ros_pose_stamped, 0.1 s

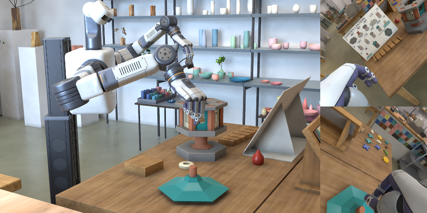R 454 -593 217, 0 0 -100, 75 -66 0, 0, tips 27 51 121, 17 50 124, 6 44 74, -10 40 66, -21 39 60. L 447 309 313, 0 0 -100, -73 68 0, 58, tips 16 -10 124, 24 -83 126, 6 -83 125, -10 -41 66, -21 -39 60. Base. Camera 371 -1917 547, -2 98 -21, 100 1 -2
right_pose: {position: {x: 0.4535, y: -0.5928, z: 0.2169}, orientation: {x: 0.910, y: 0.415, z: -0.001, w: 0.002}}
right_gripper: {position: 0.0000}
right_thumb: {thumb_x: 0.0268, thumb_y: 0.0506, thumb_z: 0.1206}
right_index: {index_x: 0.0170, index_y: 0.0498, index_z: 0.1242}
right_middle: {middle_x: 0.0065, middle_y: 0.0437, middle_z: 0.0743}
right_ring: {ring_x: -0.0103, ring_y: 0.0402, ring_z: 0.0663}
right_little: {little_x: -0.0213, little_y: 0.0388, little_z: 0.0598}
left_pose: {position: {x: 0.4473, y: 0.3095, z: 0.3127}, orientation: {x: 0.400, y: -0.916, z: 0.002, w: 0.000}}
left_gripper: {position: 0.0576}
left_thumb: {thumb_x: 0.0155, thumb_y: -0.0102, thumb_z: 0.1242}
left_index: {index_x: 0.0237, index_y: -0.0825, index_z: 0.1256}
left_middle: {middle_x: 0.0062, middle_y: -0.0830, middle_z: 0.1248}
left_ring: {ring_x: -0.0098, ring_y: -0.0406, ring_z: 0.0660}
left_little: {little_x: -0.0211, little_y: -0.0392, little_z: 0.0598}
base: {forward: 0.0000, left: 0.0000, turn_left: 0.000}

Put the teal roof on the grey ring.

right_pose: {position: {x: 0.4535, y: -0.5928, z: 0.2269}, orientation: {x: 0.910, y: 0.415, z: -0.001, w: 0.001}}
right_gripper: {position: 0.0245}
right_thumb: {thumb_x: 0.0168, thumb_y: 0.0186, thumb_z: 0.1236}
right_index: {index_x: 0.0140, index_y: 0.0788, index_z: 0.1262}
right_middle: {middle_x: 0.0065, middle_y: 0.0438, middle_z: 0.0745}
right_ring: {ring_x: -0.0104, ring_y: 0.0403, ring_z: 0.0656}
right_little: {little_x: -0.0210, little_y: 0.0389, little_z: 0.0599}
left_pose: {position: {x: 0.4474, y: 0.3100, z: 0.3125}, orientation: {x: 0.400, y: -0.916, z: 0.002, w: 0.001}}
left_gripper: {position: 0.0577}
left_thumb: {thumb_x: 0.0155, thumb_y: -0.0096, thumb_z: 0.1241}
left_index: {index_x: 0.0238, index_y: -0.0830, index_z: 0.1249}
left_middle: {middle_x: 0.0061, middle_y: -0.0837, middle_z: 0.1257}
left_ring: {ring_x: -0.0098, ring_y: -0.0402, ring_z: 0.0655}
left_little: {little_x: -0.0209, little_y: -0.0392, little_z: 0.0598}
base: {forward: -0.0001, left: 0.0000, turn_left: 0.000}
